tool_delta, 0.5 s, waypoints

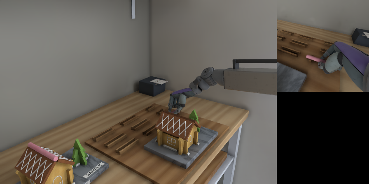R 146 473 934, -34 85 -41, -77 0 64, 0, tips 16 38 121, 16 63 122, 7 34 84, -8 31 75, -17 31 66. Base. Camera 506, -1 37 93, 100 2 0

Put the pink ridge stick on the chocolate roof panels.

R505500492499500501500t500509497i501491498m500498493r500498493l501499494 B500500500
